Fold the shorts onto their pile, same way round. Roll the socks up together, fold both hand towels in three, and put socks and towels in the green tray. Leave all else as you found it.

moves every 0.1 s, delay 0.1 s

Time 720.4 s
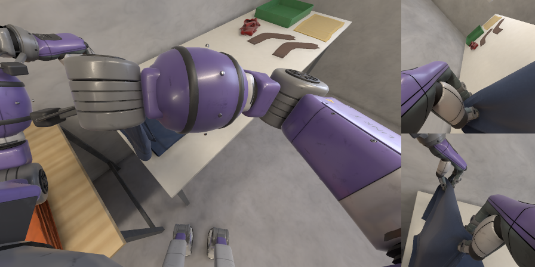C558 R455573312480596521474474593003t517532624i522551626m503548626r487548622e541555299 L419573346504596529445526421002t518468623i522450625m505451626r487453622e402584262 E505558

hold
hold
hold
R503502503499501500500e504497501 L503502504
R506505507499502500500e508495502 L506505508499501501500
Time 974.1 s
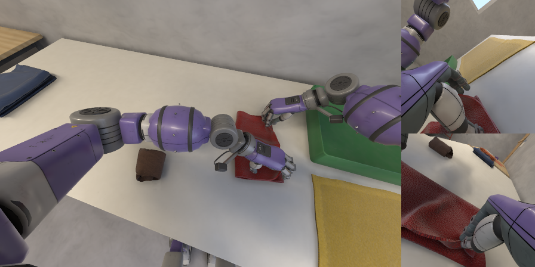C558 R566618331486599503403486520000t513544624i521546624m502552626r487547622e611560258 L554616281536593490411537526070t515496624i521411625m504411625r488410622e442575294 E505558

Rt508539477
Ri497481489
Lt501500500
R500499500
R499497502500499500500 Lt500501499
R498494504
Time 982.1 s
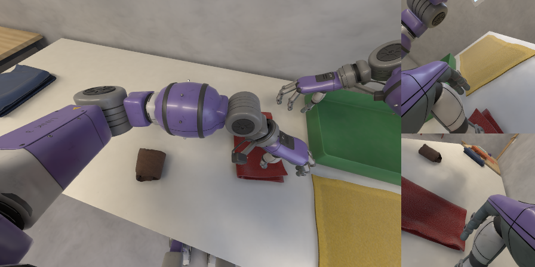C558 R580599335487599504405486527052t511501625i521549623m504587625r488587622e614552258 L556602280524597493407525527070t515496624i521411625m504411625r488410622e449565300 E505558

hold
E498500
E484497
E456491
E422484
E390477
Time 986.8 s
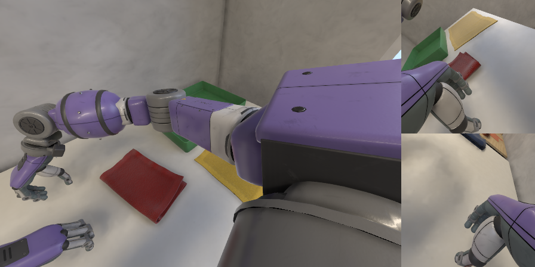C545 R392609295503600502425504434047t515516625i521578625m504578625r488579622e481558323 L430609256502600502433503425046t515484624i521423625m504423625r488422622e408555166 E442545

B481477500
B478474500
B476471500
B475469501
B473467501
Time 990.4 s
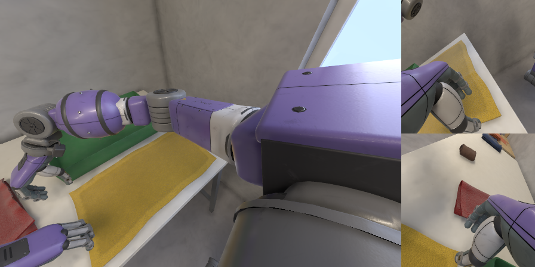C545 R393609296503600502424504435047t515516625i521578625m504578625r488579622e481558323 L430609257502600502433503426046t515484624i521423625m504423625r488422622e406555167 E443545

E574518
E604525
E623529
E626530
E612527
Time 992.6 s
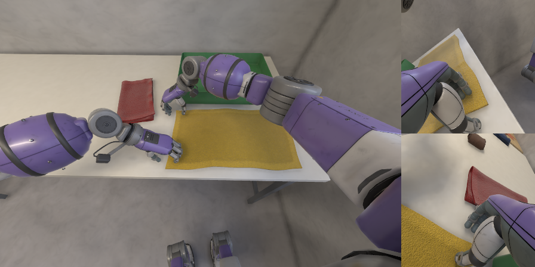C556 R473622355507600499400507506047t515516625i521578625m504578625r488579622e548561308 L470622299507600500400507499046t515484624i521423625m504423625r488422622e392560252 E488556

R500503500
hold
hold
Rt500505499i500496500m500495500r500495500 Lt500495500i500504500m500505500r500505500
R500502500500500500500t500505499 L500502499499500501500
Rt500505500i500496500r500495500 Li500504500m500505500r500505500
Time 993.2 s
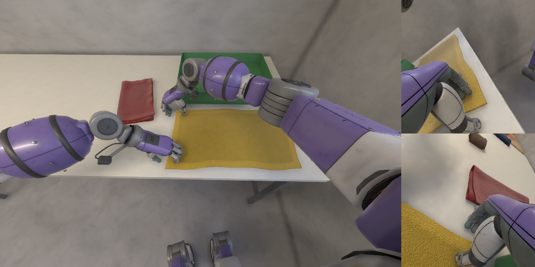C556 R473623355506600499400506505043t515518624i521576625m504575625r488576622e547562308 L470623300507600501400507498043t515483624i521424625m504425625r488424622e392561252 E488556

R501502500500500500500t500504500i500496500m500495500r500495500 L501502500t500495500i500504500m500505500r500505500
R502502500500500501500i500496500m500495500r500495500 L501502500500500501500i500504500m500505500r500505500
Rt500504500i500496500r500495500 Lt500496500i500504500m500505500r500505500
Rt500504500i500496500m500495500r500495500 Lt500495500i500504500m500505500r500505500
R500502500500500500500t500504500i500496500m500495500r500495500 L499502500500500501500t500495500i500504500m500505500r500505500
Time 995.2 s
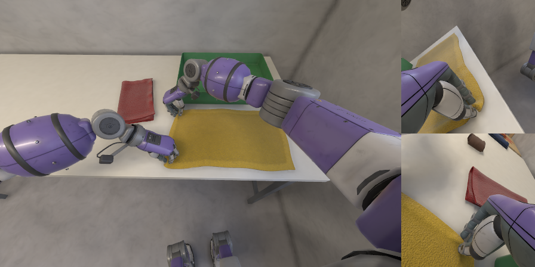C556 R472623355504600499400504505005t515531625i521554626m504548626r488547622e548563308 L471623299504600500400504499004t514464626i521445627m504445625r487452622e392560253 E488556

Rt500506499i500497499m500498499 Lt503471489i499513494m501508497
Rt500510498i500497499m500497499 Lt506458479i499521489m501512495
R500499500t502525491i499489495m501493496 L498500500t507456474i498524487m501514493
R499494500500500501500t504538482i498481490m502489493 L497494500500500501500i499524487e498493501
R497487501t505538479i498480489m502488492 L495487500t507458475
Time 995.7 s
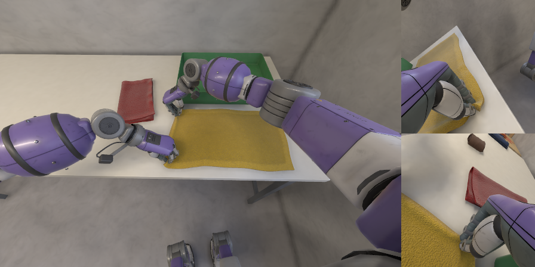C556 R472622355504600499400504505000t515540623i521547624m504545625r488547622e548563307 L470622299504600500400504499000t514459625i521446626m504445626r487452622e392560253 E488556

R494480500501500501500m501491494 L494480500500500502500
R492476500501500502500t506530482i497478488 L493476500t506460476
R491475500500500502500t506530482e500487505 L491475501500500502500
R489475500i497477488 L490475501
R487475500500500501500i497477488 L489476501499500502500
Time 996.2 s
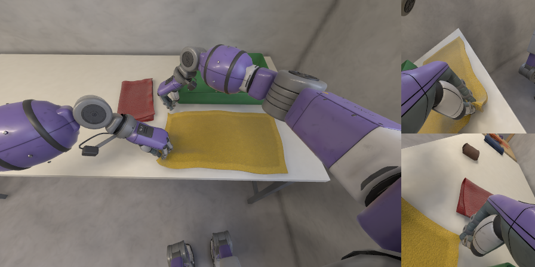C556 R469611355501600500400501505000t515545621i522549625m505543624r488547622e549558309 L466611300501600501400501499000t515458624i521446626m503445626r487453622e389554252 E488556

R486478500500500502500i497478488m500495495r500504500 L487478500
R485479500500501502500 L485479500500499501500
R483479501t505529482i497479488m500495495 L483478501500499501500
R481480501500501501500t503522487i498483491m497497497 L481480501
R480481500500501501500t501514492i499488494m497499499 L480481502500500502500e493486492
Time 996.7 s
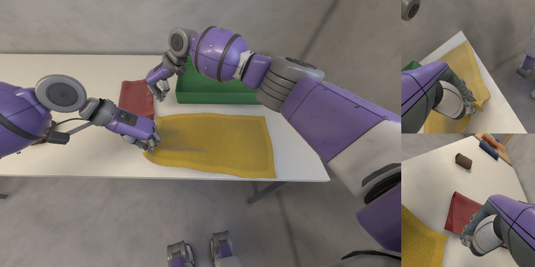C556 R459598355498600500400498507000t516545621i522550625m506546623r488551622e542552311 L458598300499600500400499498000t515458624i521446626m503445626r487453622e385547248 E488556

R481484500500502501500t500505497i499493498m497502501 L480484501500499502500
R483487501500502501500t500496501i500499500m499504503 L483487501
R486490500500501501500t499492502i498502501m499505503 L487491500
R492494500 L491495500
Rt500497500
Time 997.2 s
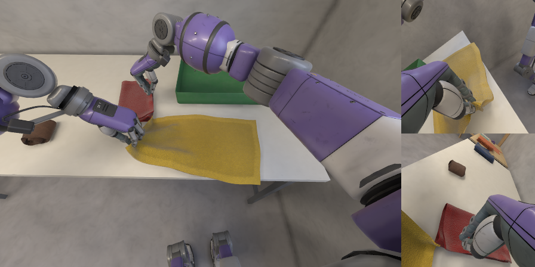C556 R452592355497600500400497509000t513539622i522550626m503550626r488551622e536548311 L450592300497600500400497497000t515457624i521445626m503445626r487453622e383543244 E488556

Rt502509497i499495498m501498499
Rt504524489i498485492m501493495
Rt506534481i498479488m502489493 L500500500
Rt505528485i500482490m501492495
Rt505518491i502486494m501495498
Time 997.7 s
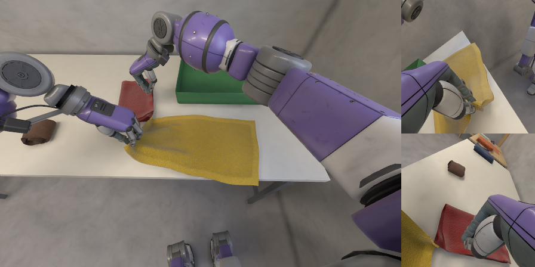C556 R451592355497600500400497509000t512545620i519549625m502548624r488551622e536548311 L449592300497600500400497497000t515457624i521445626m503445626r487453622e383543244 E488556

Rt504512494i502490496m501496499 L500500501500499501500
R502500499t503501497i504499499m501503500r499505500 L497504502500499502500
R505501498t501480502i503521504m500520502r499518502 L493510502500500503500
R511501498t500466503i502531503m500528502r498526501 L489517503499500505500
R515501497i501526502m500526501r501519499 L487522505499499507500
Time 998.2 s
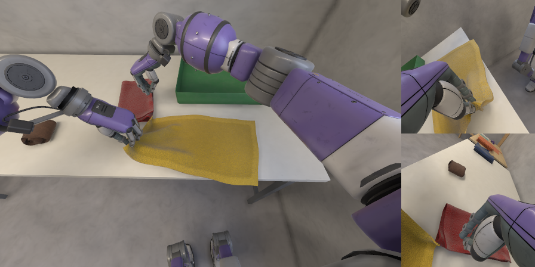C556 R453592354497600500400497509007t514537620i523559627m502559626r487562623e537548311 L447595301494600500400494497000t515457624i521445626m503445626r487453622e383543244 E488556

R518501496t500482502i499519499m501516500 L487524505500499508500
R520502495t501494501i498506498m501506499r501506499e525501501 L488524504500499507500
R522502495t501499501 L490524504500499506500
R522502495t501501501 L492523504500499506500
R525504494i500499499 L493523504500499506500e503503505
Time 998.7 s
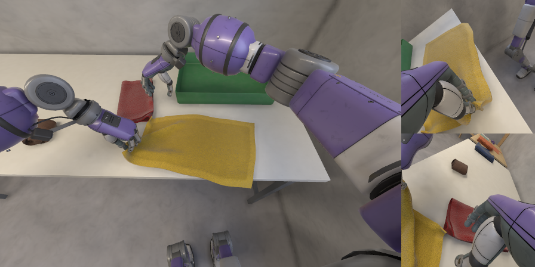C556 R463593352497600501400497509053t514512624i522581626m503580626r488579622e549550312 L441607303481598499402481495000t515457624i522445626m503445626r487453622e384547246 E488556

R527504494500501500500 L494522503500498505500
R529504494 L495522503500498504500
R529504494499501500500t501501500i499500500 L496521503500498504500
R523503496i499499500m501500500 L497516502
R517503497 L498512501
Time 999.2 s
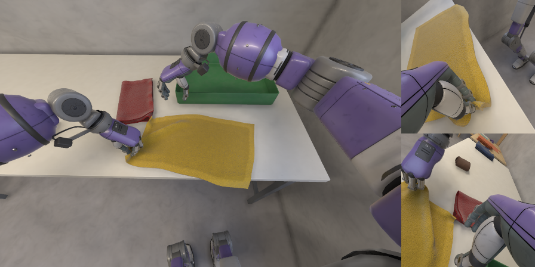C556 R479595349496600500401496510051t515513624i521580626m503580626r487580622e566553309 L437619305473596497404473492000t515457624i522445626m503445626r487453622e386550249 E488556

R509501498500500500500 L500507500500500501500
R503500499 L500502500
hold
hold
R509501499 L500497500500500499500
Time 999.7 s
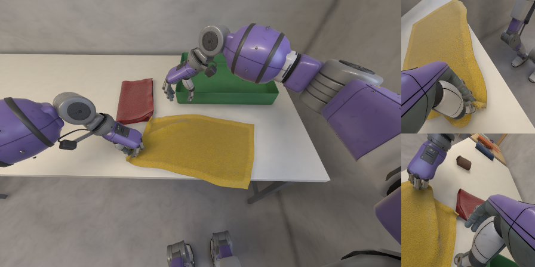C556 R481595349496600500401496510051t515514624i521579626m504580626r487580622e568553308 L437621305472596497404472492000t515457624i522445626m503445626r487453622e387551249 E488556

R519502498500501500500 L500495500500500498500t504469483i498519491m501510494r500496501
R524503497 L500494500501500497500t501496496i499499498m501494498r499482502
R524503497e521498493 L500494500t500523501i499480500m501484499r499473501
R524503497 L500494500500500498500t500531501i499481499m501479499r500474499
R524503497500501500500 L500494500500500498500t500532501i500477499m501482500r501484498
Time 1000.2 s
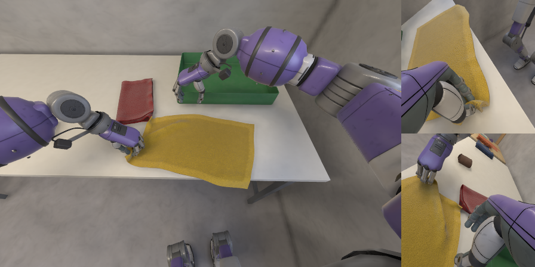C556 R491596347496600500401496511051t515514624i521579626m504580626r487580622e576553305 L437618305476597498403476492015t515465624i521435626m504435625r486432623e386550248 E488556

R523504497 L500494500500500497500t500515500i500489499m500489500r501492499
R521503497 L500495500t500503499i500495500m500496500
R513502498 L500497500500500499500t500499500r500498500
hold
R501500500 Li500501500
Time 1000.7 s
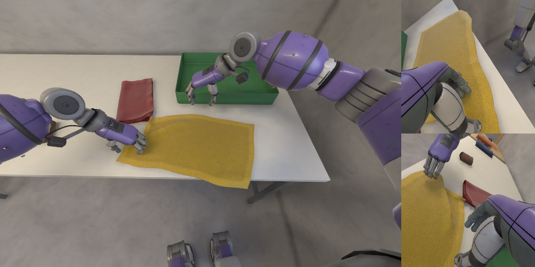C556 R501598346496600501401496512051t515514624i521579626m504580626r487580622e585553301 L438616305479598498403479492051t515486624i521420625m504421625r487420622e385550247 E488556

Lt500499500
R501500500 L501499500
R508501500 L507494499500501498500
R518503499 L515487498500502496500
R529504498 L525480496500503494500
R535505497 L533477495500504494500e503495508
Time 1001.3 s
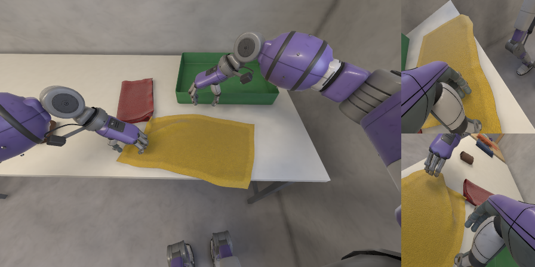C556 R505598346496600500401496512051t515514624i521579626m504580626r487580622e588553299 L441613304482598499402482493050t515486624i521421625m504421625r487420622e385549247 E488556

R536505497 L539481494500504495500e506496514
R533505497 L543488494500504496500
R530505497 L546495494500503497500
R527504498 L548497494500503498500
R524503498e513494489 L549500493500503498500
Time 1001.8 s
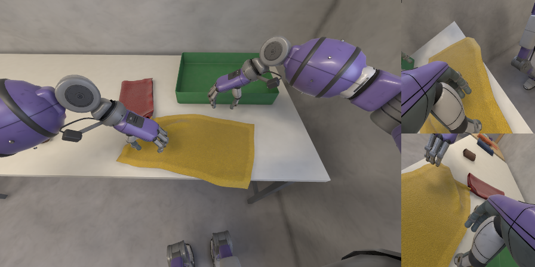C556 R524601344496600501401496512051t515514624i521579626m504580626r487580622e601552290 L464605301490600500400490500050t515486624i521421625m504421625r487420622e391550257 E488556

R522502499500501500500 L550500493
R521502499 L551500493500502499500
R520504498 L552500493500503499500e530505530
R519503498 L550500493e532503528
R518502498 L551500493500502499500e535505527
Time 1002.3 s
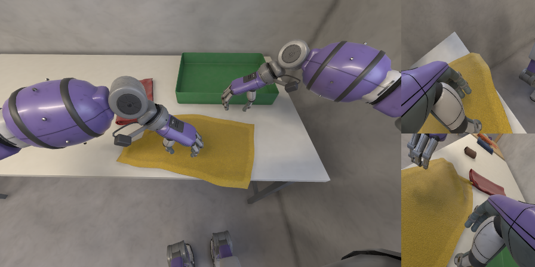C556 R534602344496600501401496513051t515514624i521579626m504580626r487580622e606550286 L488605298492600500400492505050t515486624i521421625m504421625r487420622e403553270 E488556

R517502499500501500500 L552500493500502499500e539506525
R517503499 L552500493500502499500e541506523
R518503499500501501500 L550500493500502499500e541504520
R518505497 L551501492500502499500
R519506497 L550500492501502499500
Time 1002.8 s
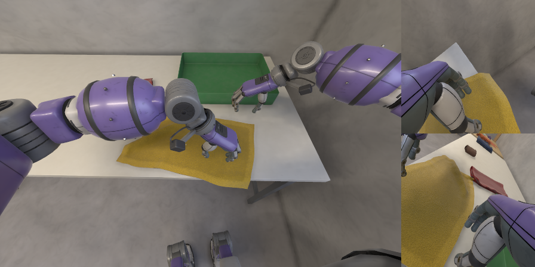C556 R544604343495600501401495514051t515514624i521579626m504580626r487580622e611549280 L519605294493600500401493509050t515486624i521421625m504421625r487420622e429556285 E488556

R519507498 L548502492501503500500
R518511498500500501500 L545507492500503500500
R516513497 L540512493500502499500
R513512497500500501500 L532513494500502499500
R510509498 L523510496
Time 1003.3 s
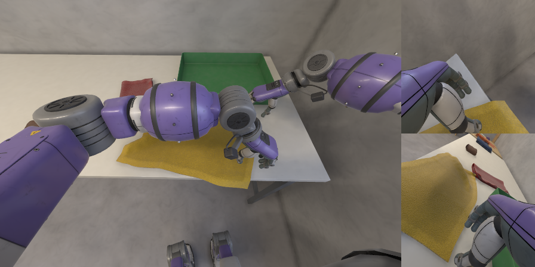C556 R553608341494600501401494514051t515514624i521579626m504580626r487580622e613549277 L541608291493600500401493513050t515486624i521421625m504421625r487420622e447558288 E488556

L512505498
R502502500
hold
hold
R499504498 L499504500500501500500
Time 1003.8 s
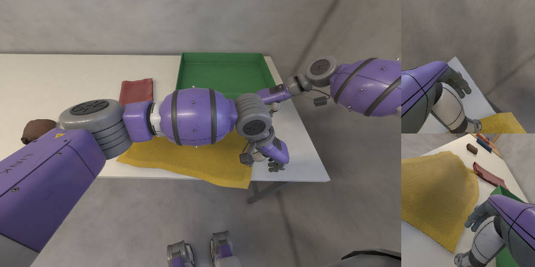C556 R556611341493600501401493514051t515514624i521579626m504580626r487580622e614549276 L547611290493600501401493514050t515486624i521421625m504421625r487420622e453560288 E488556

R499508496500501500500 L497509499
R498514494500502500500 L494514498500502500500
R498518493500503500500 L492517497e493518492
R498520491500503500500 L491520498501502500500e493519491
R498519491500503500500 L492520497500503500500
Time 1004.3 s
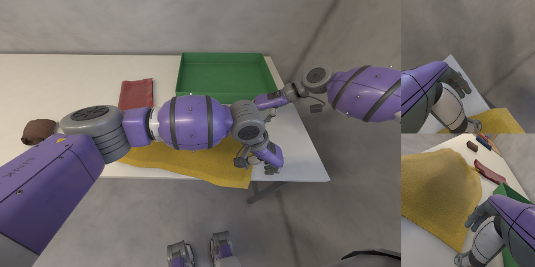C556 R555616339494600501402493517051t515514624i521579626m504580626r487580622e614550274 L545616289493600501402493516050t515486624i521421625m504421625r487420622e451564286 E488556

R498515493500503500500 L493515498
R499511495 L495511498500501500500
R500505498
hold
L500501500
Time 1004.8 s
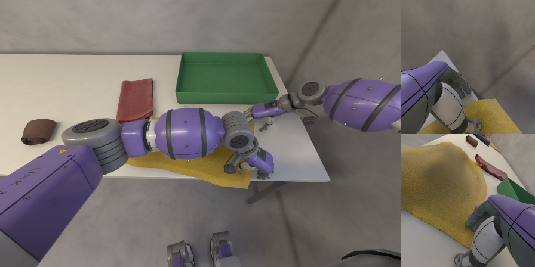C556 R554623336494600501402493521051t515514624i521579626m504580626r487580622e615551273 L542623288493600501402493519050t515486624i521421625m504421625r487420622e449569284 E488556

hold
Rt500503501i500497500m500497500r500497500 Lt500497500i500502500m500502500r500503500
Rt500505501i500495500m500495500r500495500 Lt500495500i500505500m500504500r500505500
R500503500t500505500i500495500m500495500r500495500 Lm500504500r500505500
R499503500500500500500t500505500i500494500m500494500r500495500 L499501501500500500500t500496500i500505500m500504500r500505500
R499504500500500499500t500506500i500494500m500494500r500495500 Lt500496500i500504500m500504500r500506500
Rt500505500i500494500m500494500r500494500 L500501501500500499500i500504500m500504500r500506500
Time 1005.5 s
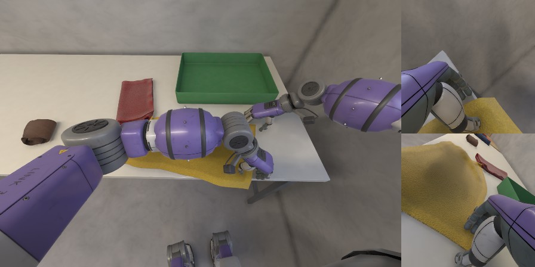C556 R554623336495600501402494521043t515516625i521573626m504574626r488574622e615551273 L541623288494600501402494519041t515481624i521425625m504425625r487426622e449569284 E488556

Rt500506500i500494500m500494500r500494500 L500502500t500497500i500504500m500504500r500506500
R500504500499500500500t500507500i500494500m500494500r500494500 Lt500496500i500504500m500504500r500506500
R500504500499500499500i500493500m500494500r500494500 Li500504500m500504500r500506500
Rt500507500i500493500m500494500r500494500 Lt500496500i500504500m500504500r500506500
Rt500508499i500493499m500495499r500494500 Lt500496500i500504500m500504500r500506500
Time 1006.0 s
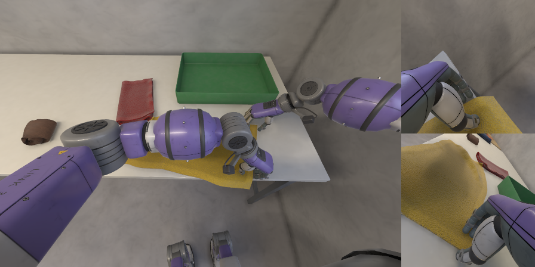C556 R554623336496600501402496521028t515521625i521565626m504565625r488564622e614551274 L542623288495600501402495519031t515477624i521430625m504432625r487435622e448569284 E488556

Rt500508499i500493499m500495500r500494500 Lt500496500i500504500m500504500r500506500
Rt500507499i500493499m500495500r500494500 Lt500495500i500504500m500504500r500506500
Rt500505500i500495500r500494500 Lt500495500i500504500m500504500r500506500
Rt500504500i500495500m500496500r500494500 Lt500495500i500504500m500504500r500506499
Rt500504500i500495500m500496500r500494500 Lt500494500i500504500m500504500r500506499
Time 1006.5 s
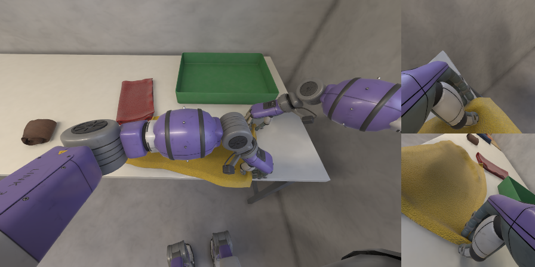C556 R554623336496600501402495521011t515531624i521557626m504558625r487555622e614552274 L542623288494600501402494519021t515473625i521436625m504438625r487444622e448569284 E488556

Rt500505500i500494500m500496500r500494500 Lt500494500i500504500m500504500r500506500
Rt500505500i500494499m500496500r500494499 Lt500494499i500504500m500504500r500505500
Rt500505500i500493498m500496500 L501502501499500499500t500493499i500505500m500504500r500504500
Rt500507499i500497499m500496500 Lt500493499i500505500m500504500
R501504499t500504499m500495500 L500502500i500505500m500504500
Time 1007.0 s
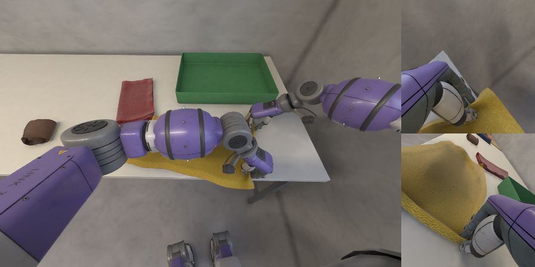C556 R554623336496600501402495521003t515534625i521552626m504553625r487547621e614551274 L542623288495600501402495519009t515467624i521442625m504444625r487452622e448569284 E488556

Rt500502499 Lt500495500i500505500m500505500
Rt502518494i499490496m500496498 Lt501495500i500505500m500505500
Rt504533486i498481492m500492495 Lt501499500i500506500m500506500
Rt506544476i497475487m501489493 Li500507498m500506499
Lt501493498i500504498m500503498
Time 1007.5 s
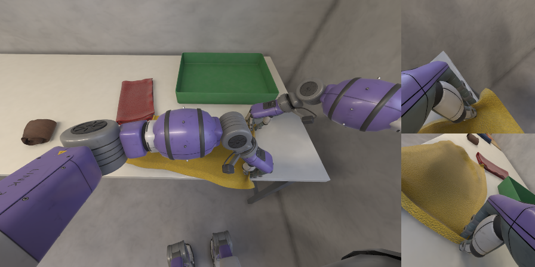C556 R554623336496600501402496521000t515536625i521551626m505551625r487547621e614551273 L542623288495600501402495519002t514466625i521449626m504449626r487452622e448569283 E488556

R501499502t506543476i497474486 L499498502t503475492i499511495m501506496
R500492504500499500500 L499491505500499499500t505461482i498518491m501510494
R498482508500498502500 L500481508500497497500t506454475i497523487m501512493
R496473510501497503500 L500472509499496495500i497524487m501513493
R494467512501497504500e498492507 L499467510499495494500
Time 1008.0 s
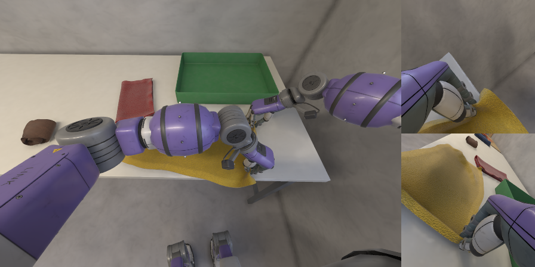C556 R553618338494600501402494519000t516537625i522552626m509552625r487547621e614551274 L541618290498600501401498516000t515462625i521448626m505450625r487452622e447568284 E488556

R492464512501497504500 L498464511499495494500t506458476
R492464512501497505500 L498464512499496494500
R491465511500497505500 L498465510499497493500
R489465511500497506500 L496465510499496492500
R488466510501497506500 L493466510499496492500e485489501
